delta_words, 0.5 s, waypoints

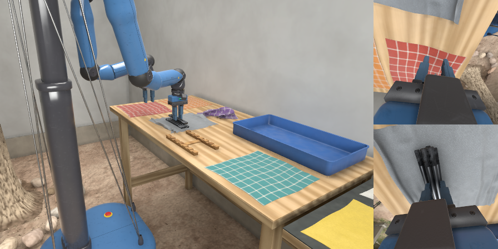R -42 442 1406, 0 100 0, 84 0 54, 23. L -215 386 1555, 0 100 1, -84 0 -54, 33. Base. Camera 478, 0 32 95, 100 -1 0

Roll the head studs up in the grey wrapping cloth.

R down 5 near 1 close 23 L right 0 B500500500
